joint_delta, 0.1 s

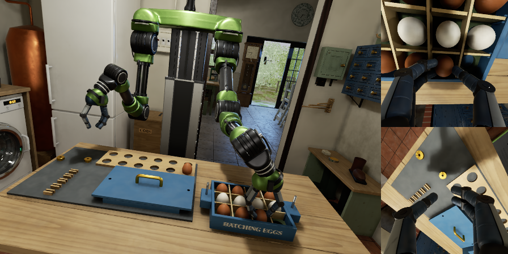R joints 5 1 137 -22 -93 -161, 467 -303 180, 11 -8 -99, -82 56 -14, 25, tips 0 -22 145, 12 20 146, -12 20 146. L joints 6 42 53 -44 -89 -98, 705 375 63, 1 7 -100, 1 100 7, 27, tips 0 23 145, 12 -21 146, -12 -22 147. Torso joints 599. Base. Camera 1276 152 501, -95 -6 -32, -10 99 12

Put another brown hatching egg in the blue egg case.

R500500500500500500501t500500500i500500500m500500500 L500498502500500500485t500498500i500501500m500502500 B500500500
